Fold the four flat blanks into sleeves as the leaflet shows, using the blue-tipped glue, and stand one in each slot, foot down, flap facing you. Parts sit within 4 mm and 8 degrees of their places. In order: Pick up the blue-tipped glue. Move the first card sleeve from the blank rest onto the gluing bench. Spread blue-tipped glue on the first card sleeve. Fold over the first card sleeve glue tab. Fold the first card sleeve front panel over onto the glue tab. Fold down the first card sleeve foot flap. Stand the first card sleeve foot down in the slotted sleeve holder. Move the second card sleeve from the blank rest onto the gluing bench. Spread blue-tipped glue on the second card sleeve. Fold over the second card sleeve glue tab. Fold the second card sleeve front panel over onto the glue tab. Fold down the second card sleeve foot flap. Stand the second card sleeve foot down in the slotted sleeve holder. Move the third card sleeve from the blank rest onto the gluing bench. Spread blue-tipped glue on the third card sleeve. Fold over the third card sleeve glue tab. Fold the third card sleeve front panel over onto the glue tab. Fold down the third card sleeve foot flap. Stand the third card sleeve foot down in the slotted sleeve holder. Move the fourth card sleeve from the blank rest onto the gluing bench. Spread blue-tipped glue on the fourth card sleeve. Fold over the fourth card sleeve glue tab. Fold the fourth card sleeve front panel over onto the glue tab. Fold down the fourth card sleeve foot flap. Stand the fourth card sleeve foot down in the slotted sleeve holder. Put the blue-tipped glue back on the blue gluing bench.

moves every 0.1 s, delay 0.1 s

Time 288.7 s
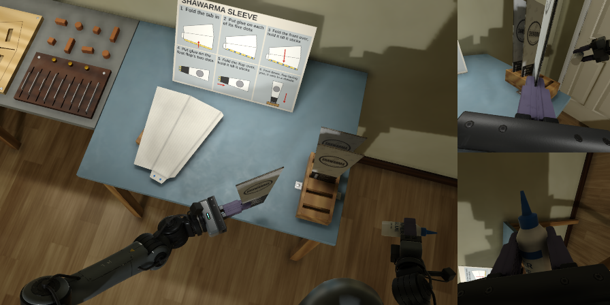C569 R618793312530554579515579440039e658727220 L510788328593501536536500407002e400738262

B502505493
B505513482
B509523469
B512533457
B515540447
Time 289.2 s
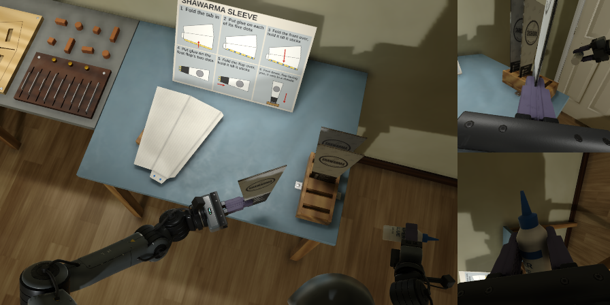C569 R618793308536554576511579439039e654726214 L511788331595501530530500405002e398738270

B518546439
B521550432
B522553427
B523555426
B523555426
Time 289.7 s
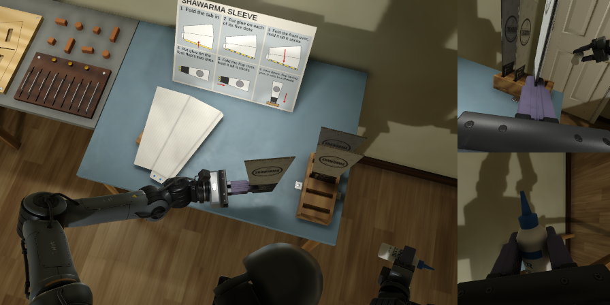C569 R613793289555554563494579438039e619726189 L517788342600501502502500400002e391738317

B522552429
B520548434
B517543441
B514537449
L501500499 B511530460
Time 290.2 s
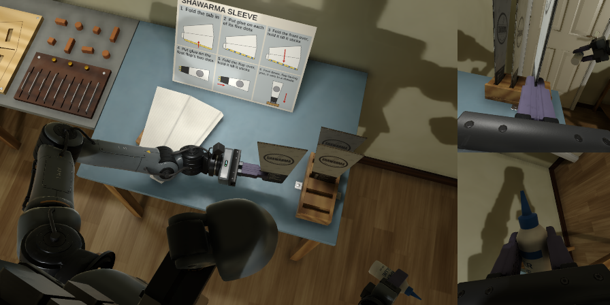C569 R605793275569554548479579442039e587726176 L524788349597501478478500403002e397738356

B508521472
B504511485
hold
hold
hold
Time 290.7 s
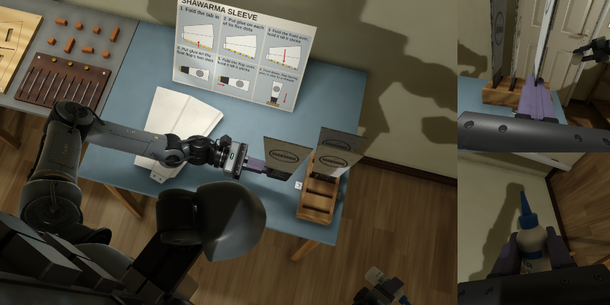C569 R603793272572554544476579443039e579727174 L527788350596501472472500404002e399738364

hold
hold
hold
hold
L516505496
L533510492
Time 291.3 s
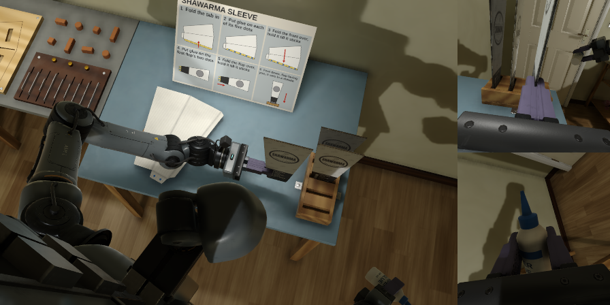C569 R603793272572554544476579443039e579727174 L527788351596501473472500404002e399738364

L546509488
L549507486
L546505487
L541504489500499501500
L530507492
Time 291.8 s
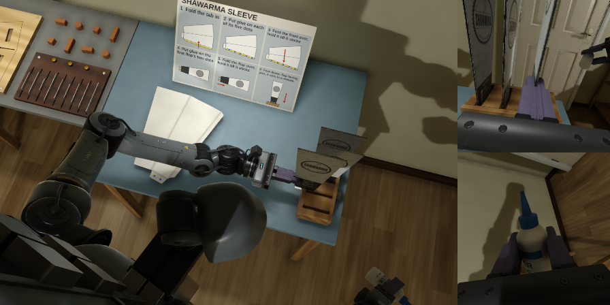C569 R603793272572554544476579443039e579727174 L552793344596501472472500404002e423748359

L518509495
L508506498
hold
hold
hold
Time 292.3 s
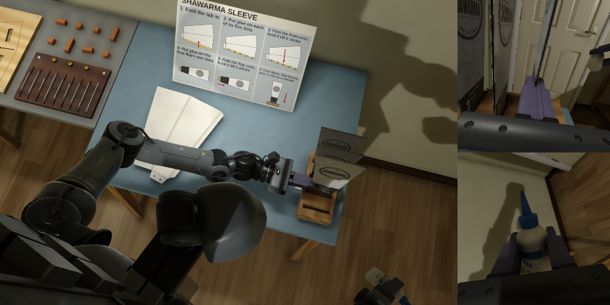C569 R603793272572554544476579443039e579727174 L559795342596502473473500404002e428750356

L500505500
L500510500501500499500
L500513500
L500514500
L500516500
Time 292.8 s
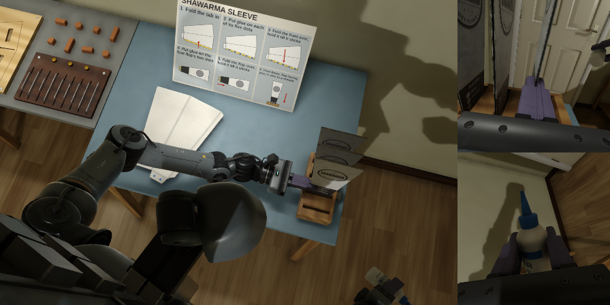C569 R603793272572554544476579443039e579727174 L559801342596501473473501404002e430752353

L500517501501499500500
L500513500
L500509500
L500507501
L501505501
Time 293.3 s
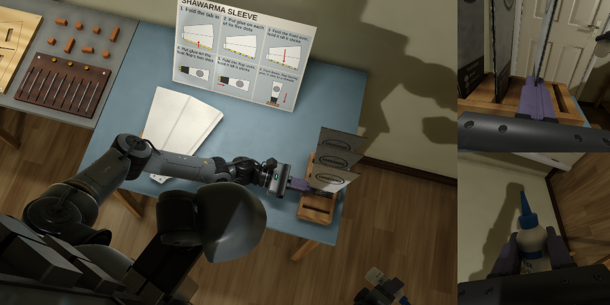C569 R603793272572554544476579443039e579727174 L559807342596501473473502404002e432755350

hold
hold
L500500500
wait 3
L501500500500500500510
L501500500500500500506
hold
hold
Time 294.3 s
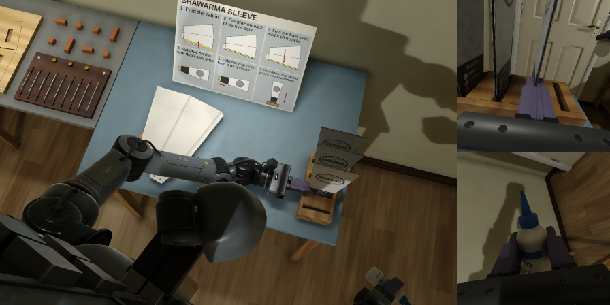C569 R603793272572554544476579443039e579727174 L559807342596501473473502404002e433756349

hold
hold
hold
hold
L499501501499500500500
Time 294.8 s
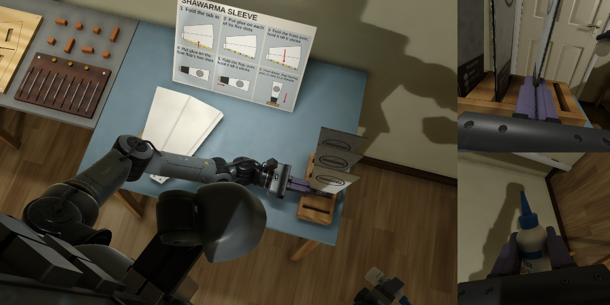C569 R603793272572554544476579443039e579727174 L559807342596501474473502404006e433756349

hold
hold
hold
L501500500
hold
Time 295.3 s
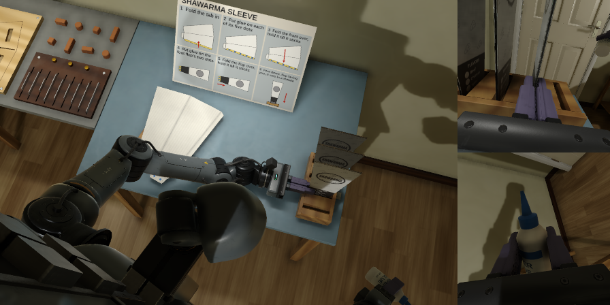C569 R603793272572554544476579443039e579727174 L559808342596501474474501404006e433756349

hold
hold
L500500500499500500540
hold
hold
hold
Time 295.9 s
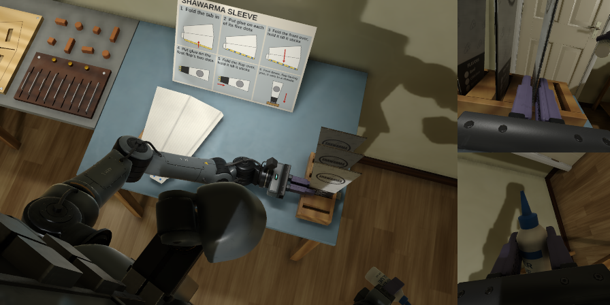C569 R603793272572554544476579443039e579727174 L559808342596501473473500404019e433756349

hold
hold
hold
hold
L496499501
L485498504
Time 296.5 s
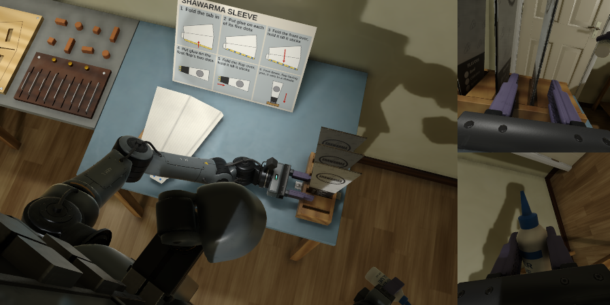C569 R603793272572554544476579443039e579727174 L558808342596501473473500404046e433756349

L475497508498500501500
L468496514492498504500
L464495521482494508500
L458494530469489512500
L453492536460486514500
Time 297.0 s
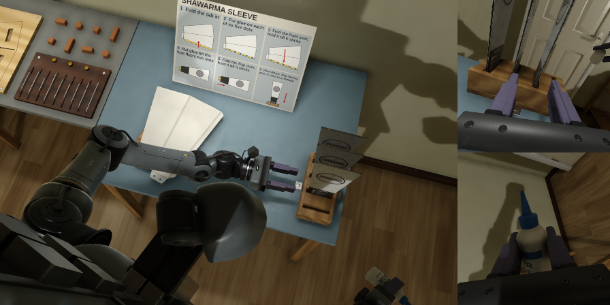C569 R603793272572554544476579443039e579726174 L543805350598505480481478404046e418753355

L450491537456485513500
L451491535455484511500
L452492533454483509500
L453492531455482508500e456479498
L454492530455482506500
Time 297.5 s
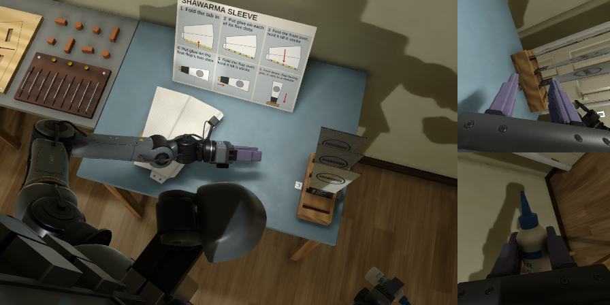C569 R603793272572554544476579443039e579726174 L513800371598521503520409463046e383743356

L456492529454481504500
L458493526454480503500
L460494525455480501500
L463495523455480500500
L466496521455480499500
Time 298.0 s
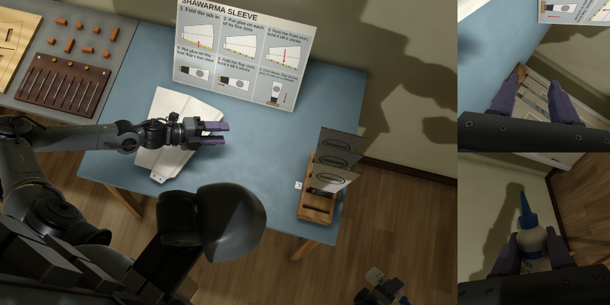C569 R603793272572554544476579443039e579726174 L492797384594532515523413544046e368733353

L469498520455479499500
L472500519455479498500
L476501517455479497500
L479502515455479497500
L483504514455479498500e498491502
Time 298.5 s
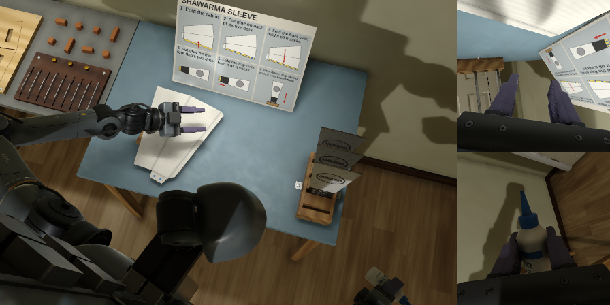C569 R603793272572554544476579443039e579727174 L475797395588545518486488598046e359723351

L487507513456479498500e501495503
L492509512456479498500
L496511509455480499500
L499512508455480499500
L502515507454480500500
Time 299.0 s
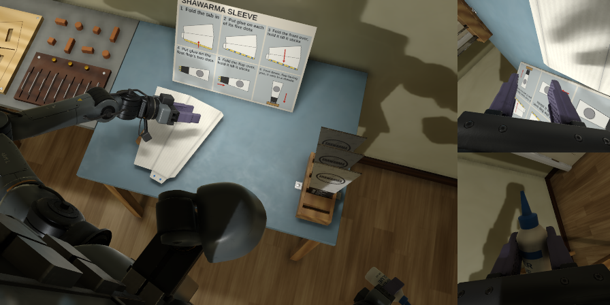C569 R603793272572554544476579443039e579727174 L471801401584554510455557569046e361723352

L506518506454480502500
L508515504462484503500
L505507502480492502500
hold
L498501500500500500500
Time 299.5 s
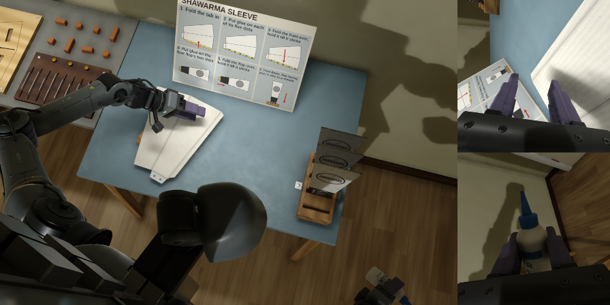C569 R603793273572554544476579443039e579727174 L473808403581558497442581510046e370731355

L500500499500500500500
L501500500
hold
B500502499
B498508496
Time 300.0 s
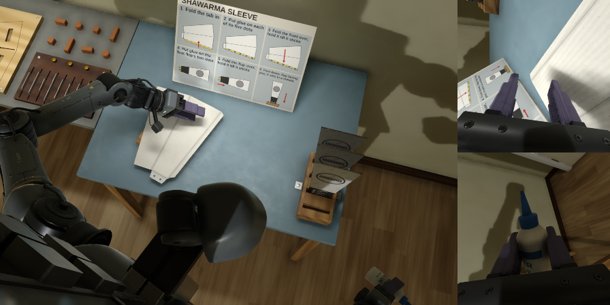C569 R603793272572554544476579443039e579727174 L473808403581558497442581510046e370732355

B497519492
B495530487
L496499502 B493540482
B492549478
B492556475
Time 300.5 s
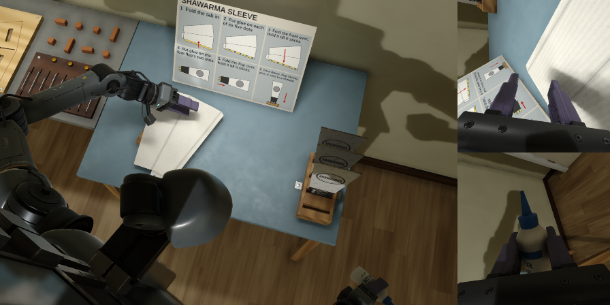C569 R588793272574554540473579445039e558726176 L465808410581558492443581513046e360731368

B491560473
B490563471
B490564471
B491563472
B491560473
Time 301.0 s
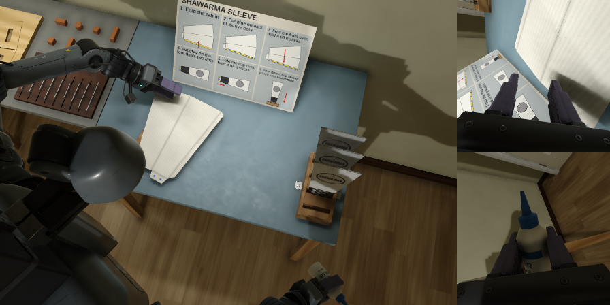C569 R561793275578554533467579448039e527726180 L453808424580558484444581519046e346731390

B492555475
B492548478
B493540482
B495530486
B497519491
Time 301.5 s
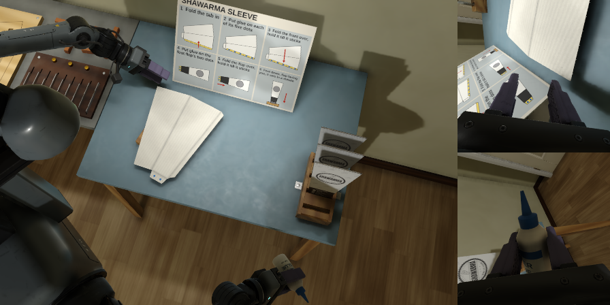C569 R539793279580554526463579451039e495727188 L443808437578558478446581523046e333731413

B499509496
hold
hold
hold
hold
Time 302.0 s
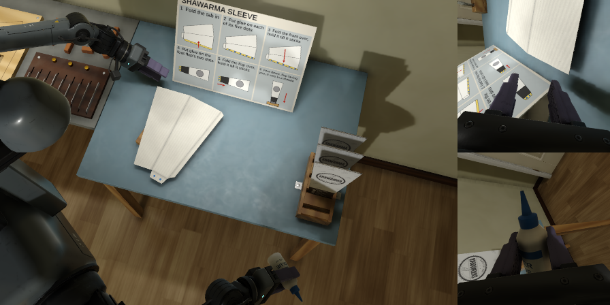C569 R537793279580554525462579451039e489727190 L443808438578558477446581524046e332731417

L500509500
L501518499
L502521497
L501519498
L499513496
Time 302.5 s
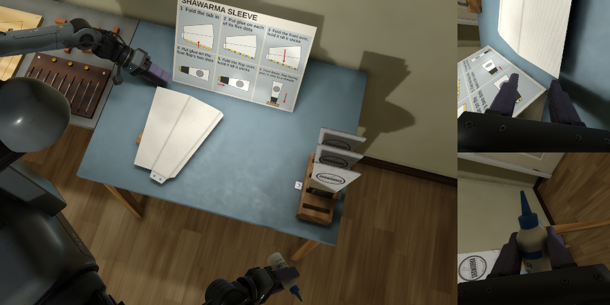C569 R537793279580554525462579451039e489727190 L444816438578558477446581524046e335736416

L498506495
L499502495
L499499497
L500494499499500498500
L500489500498500495500
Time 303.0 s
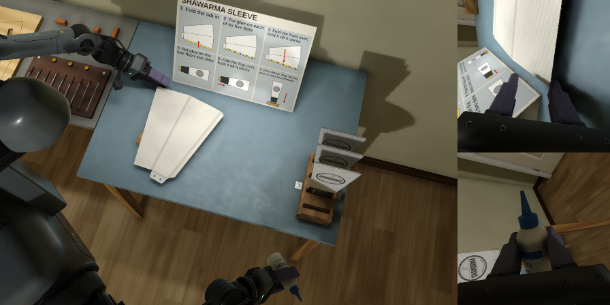C569 R537793279580554525462579451039e489727190 L443817436578558477447581524046e334736416

L499488500497501491500
L499487500496501487500
L499487500495500485500
L499487500494500483500
L498487501494501483500
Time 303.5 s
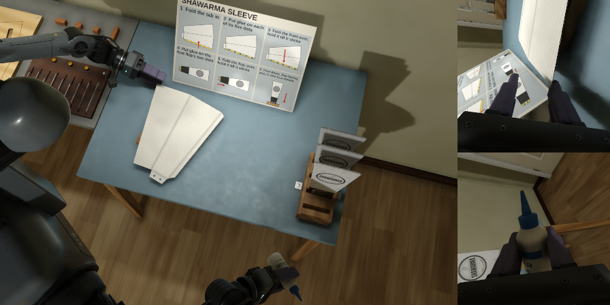C569 R536793279580554525462579451039e489727190 L442809436590535472469594516046e330739413

L498488500495501484500
L499493500497500490500
hold
hold
hold
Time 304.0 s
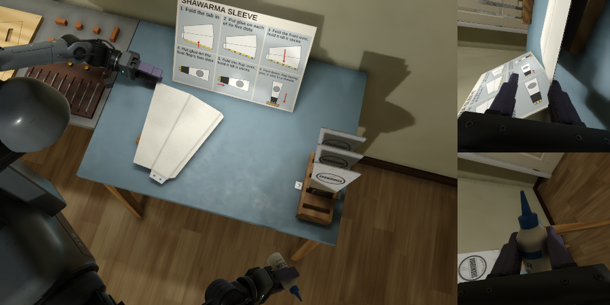C569 R536793279580554525462579451039e489727190 L442806436593519470484598512046e331743410

hold
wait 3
L501500500500500500460
L501500500500500500460
L500500500500500500460
hold
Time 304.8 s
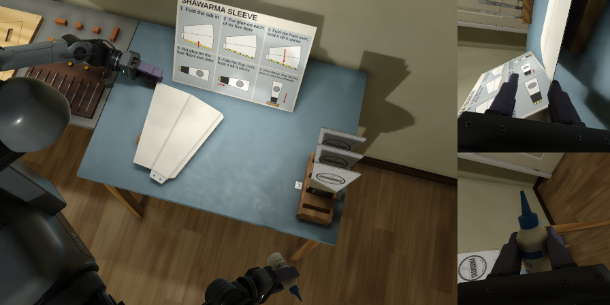C569 R537793279580554525462579451039e489727190 L442806436593519470484598512046e331743410

hold
L500500500500500500463
hold
hold
hold
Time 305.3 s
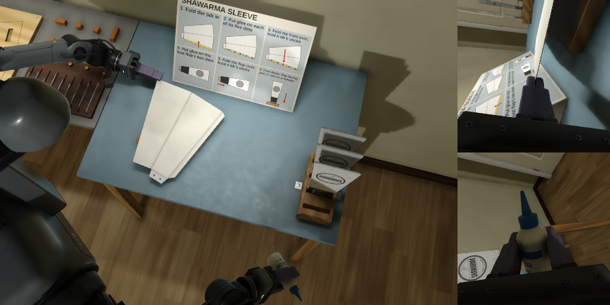C569 R536793279580554525462579451039e489727190 L442806436593519470484598512000e331743410

hold
hold
hold
L504496490498498498500
L508492479497497496500
L513494468498495497500
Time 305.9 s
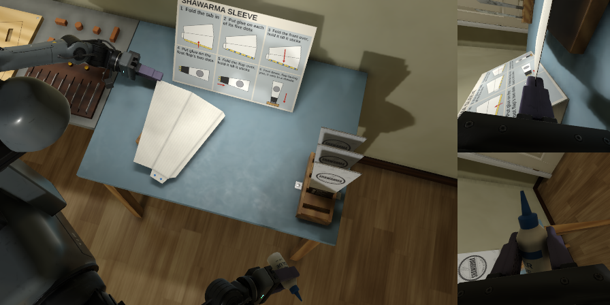C569 R537793280580554525462579451039e489727190 L443805433594517471485598510000e328744408

L518497462500493499500e487508487
L520499459500493500500e490509487
L520499459500493499500e494512486
L519499459500493499500
L518499459500493500500
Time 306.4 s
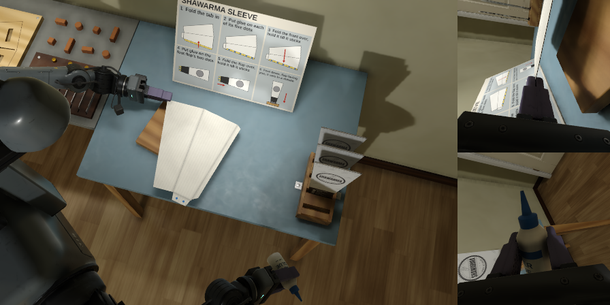C569 R536793280580554525462579451039e489727190 L452804414597515482486599508000e324749402

L519499459500494500500
L519499460500494500500
L521500458500493500500
L522501457500493501500
L523504461500495503500e515520480
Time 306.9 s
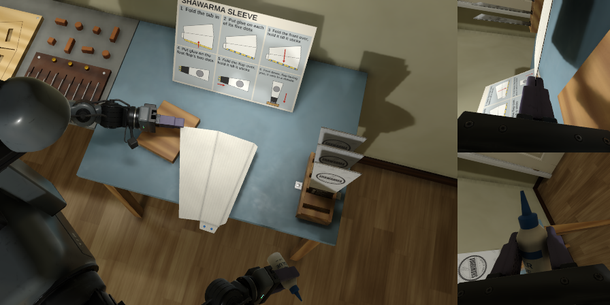C569 R536793280580554525462579451039e489727190 L463803391599515495485599506000e325759391

L524506468501497505500
L525510476503499507500
L523514480503500509500
L514509488502500506500
L504503496
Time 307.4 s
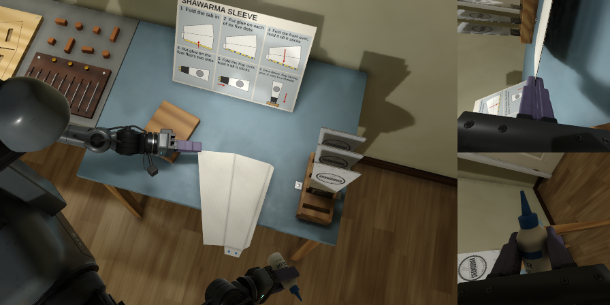C569 R537793279580554525462579451039e489727190 L477808374596527501473596509000e337770382

hold
hold
hold
hold
L500500500500500500540
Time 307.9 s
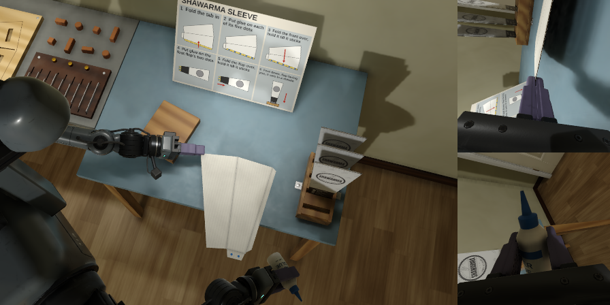C569 R537793279580554525462579451039e489727190 L477809374596527501473596509000e337770382

hold
hold
hold
hold
hold
hold
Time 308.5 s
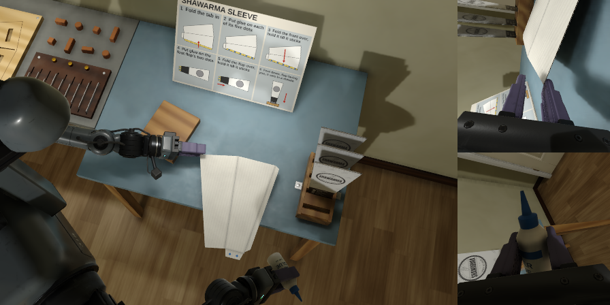C569 R536793279580554525462579451039e489727190 L477809374596527501473596509040e337770382

hold
L500503500500500504500
L501508501499499510500
L501511501499499515500
L501513501499499518500
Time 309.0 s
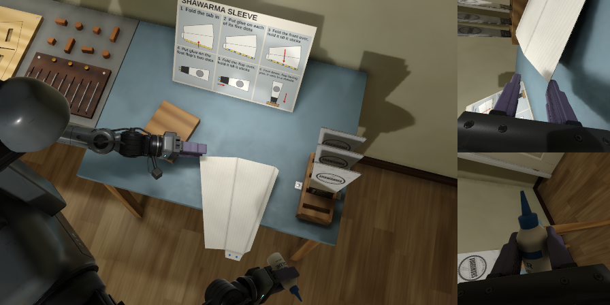C569 R536793279580554525462579451039e489727190 L477810374594534501466594508040e338769383

L499512501499499516500
L495510500499500513500
L490505499500500509500e500496508
L484499499500500504500
L484488494
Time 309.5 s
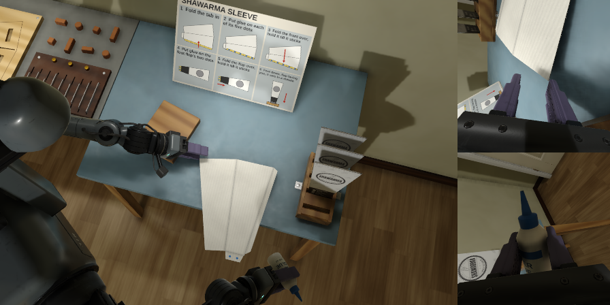C569 R537793279580554525462579451039e489727190 L474815374582558502442581507040e340768387

L488474486
L494473485
L499486493
L500497499
hold
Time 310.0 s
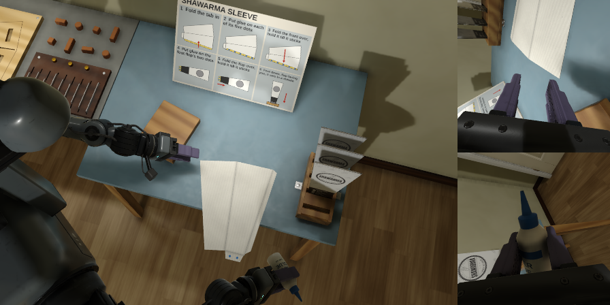C569 R537793279580554525462579451039e489727190 L470806369581558502442581506040e337767387

hold
B500498501
B499493505
B498486512
B496479518
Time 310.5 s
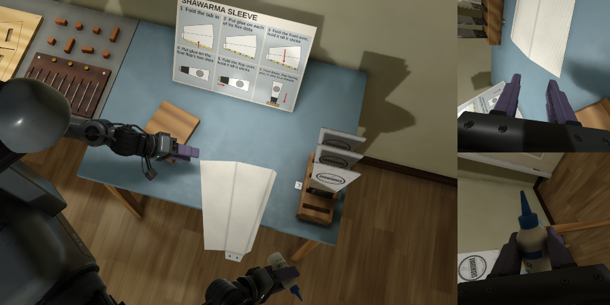C569 R537793280580554525463579451039e490727190 L469806369581558502442581506040e337767386

B495473523
B494466528
B494460534
B493454539
B492449543
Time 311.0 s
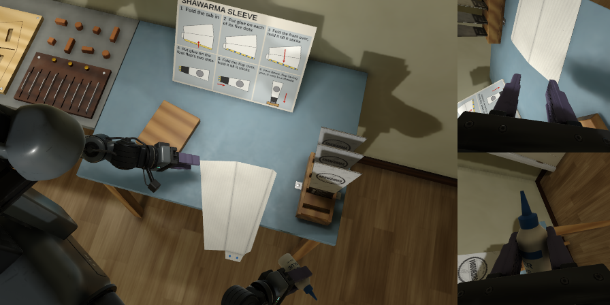C569 R548793280577554534468579447039e514727185 L470806361581558511442581500040e337767360

B491444547
B491440550
B491437553
B491434555
B491432557
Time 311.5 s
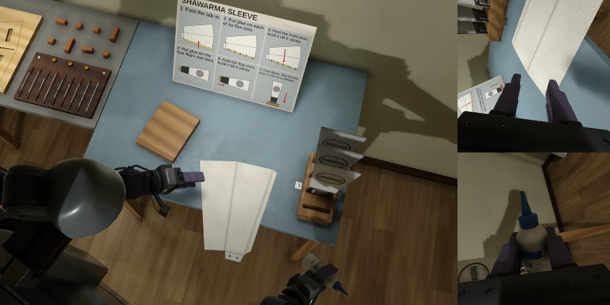C569 R564793282570554547478579442039e544727183 L474806349578558525442581490040e341767328

B491431559
B491430559
B490430559
B490431558
B491433557
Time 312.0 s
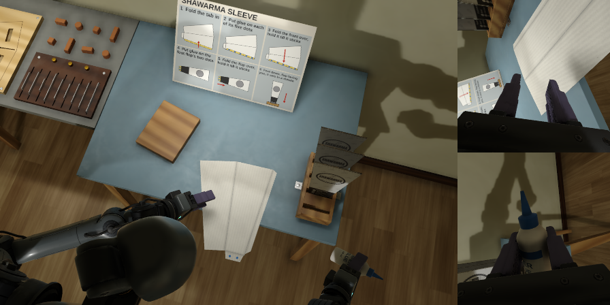C569 R586793290556554562493579439039e595727191 L482806333569558543447581476040e361767277

B491435555
B491438553
B491441549
B492445546
B493451542
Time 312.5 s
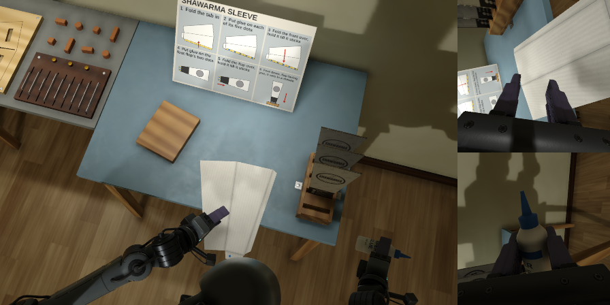C569 R602793301543554573505579438039e630727205 L492806322559558556453581466040e384767243

B493456537
B494462532
B495468527
B495474522
B496481516
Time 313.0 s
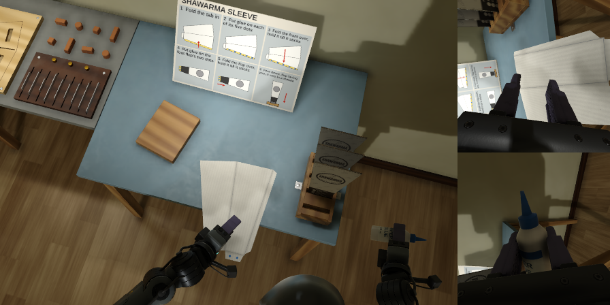C569 R611793310533554577513579440039e650727217 L500806317551558563458581460040e401767226

L499500500 B498488510
B499495505
hold
hold
hold
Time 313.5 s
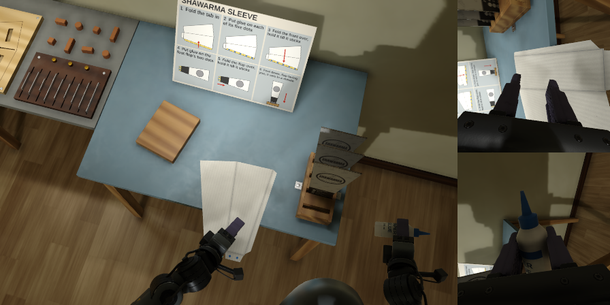C569 R613793312531554578515579440039e653727219 L501806316550558565459581459040e404767223

hold
R470499502509493503500 L503502480504496494480
R439499503518487506500 L503505459509492489500
R427500498520488506500 L499507446510491488500
R428499499520489507500 L500506449511490488500
